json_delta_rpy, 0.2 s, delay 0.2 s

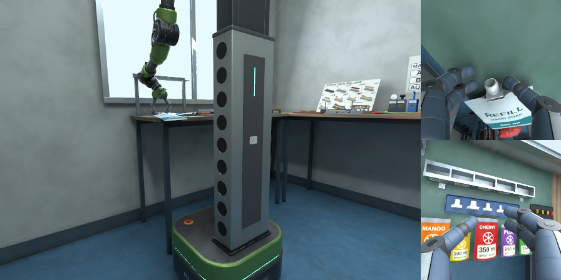R 442 -397 1086, 50 -26 -82, 15 -91 38, 38, tips 0 -28 145, 12 27 147, -12 27 147. L 405 152 842, -17 3 -99, -45 -89 5, 40, tips 0 28 146, 12 -32 148, -12 -27 147. Base. Camera -774 667 864, 79 -59 -15, -60 -80 -1

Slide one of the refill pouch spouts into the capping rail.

{"left": {"grip": 0.31, "index": {"index_x": 0.0, "index_y": 0.9, "index_z": -0.2}}}
